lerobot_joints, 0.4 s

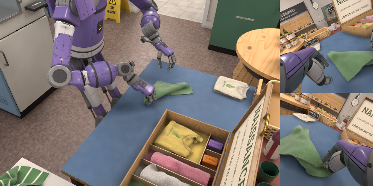R joints 29 48 -50 119 4 -57 68, 412 -145 825, 10 16 -98, 99 0 11, 0, tips 14 46 122, 22 56 126, 4 55 125, -13 49 122. L joints 41 46 -62 128 3 -68 75, 398 85 878, 12 -19 -97, -99 3 -13, 33, tips 15 -23 124, 21 -71 125, 4 -71 125, -12 -72 121. Torso joints 491. Base. Camera 787 -1004 1699, -33 67 -66, 89 45 0
{"right_j1.pos": 29.4, "right_j2.pos": 48.1, "right_j3.pos": -50.1, "right_j4.pos": 118.5, "right_j5.pos": 3.8, "right_j6.pos": -56.7, "right_j7.pos": 68.0, "right_grip.pos": 0, "right_thumb_x.pos": 14.1, "right_thumb_y.pos": 46.0, "right_thumb_z.pos": 121.7, "right_index_x.pos": 21.9, "right_index_y.pos": 56.0, "right_index_z.pos": 125.9, "right_middle_x.pos": 4.3, "right_middle_y.pos": 55.4, "right_middle_z.pos": 125.1, "right_ring_x.pos": -13.0, "right_ring_y.pos": 49.4, "right_ring_z.pos": 121.9, "left_j1.pos": 40.7, "left_j2.pos": 46.2, "left_j3.pos": -61.5, "left_j4.pos": 127.8, "left_j5.pos": 2.8, "left_j6.pos": -68.3, "left_j7.pos": 75.0, "left_grip.pos": 34, "left_thumb_x.pos": 14.7, "left_thumb_y.pos": -23.1, "left_thumb_z.pos": 124.4, "left_index_x.pos": 20.8, "left_index_y.pos": -70.7, "left_index_z.pos": 125.2, "left_middle_x.pos": 4.1, "left_middle_y.pos": -70.8, "left_middle_z.pos": 125.0, "left_ring_x.pos": -12.4, "left_ring_y.pos": -71.7, "left_ring_z.pos": 121.4, "t1.pos": 490.9, "forward.pos": 0.0, "left.pos": 0.0, "turn_left.pos": 0.0}

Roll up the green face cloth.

{"right_j1.pos": 29.5, "right_j2.pos": 48.2, "right_j3.pos": -50.0, "right_j4.pos": 118.7, "right_j5.pos": 3.9, "right_j6.pos": -56.8, "right_j7.pos": 68.0, "right_grip.pos": 0, "right_thumb_x.pos": 20.5, "right_thumb_y.pos": 79.1, "right_thumb_z.pos": 100.4, "right_index_x.pos": 19.4, "right_index_y.pos": 30.4, "right_index_z.pos": 112.8, "right_middle_x.pos": 5.0, "right_middle_y.pos": 41.3, "right_middle_z.pos": 118.1, "right_ring_x.pos": -12.9, "right_ring_y.pos": 50.1, "right_ring_z.pos": 122.0, "left_j1.pos": 40.4, "left_j2.pos": 33.1, "left_j3.pos": -65.3, "left_j4.pos": 121.3, "left_j5.pos": -5.3, "left_j6.pos": -78.2, "left_j7.pos": 78.1, "left_grip.pos": 35, "left_thumb_x.pos": 14.7, "left_thumb_y.pos": -22.2, "left_thumb_z.pos": 124.4, "left_index_x.pos": 20.9, "left_index_y.pos": -70.6, "left_index_z.pos": 125.2, "left_middle_x.pos": 4.1, "left_middle_y.pos": -70.4, "left_middle_z.pos": 125.0, "left_ring_x.pos": -12.4, "left_ring_y.pos": -72.2, "left_ring_z.pos": 121.4, "t1.pos": 490.2, "forward.pos": 0.1, "left.pos": 0.0, "turn_left.pos": 0.0}
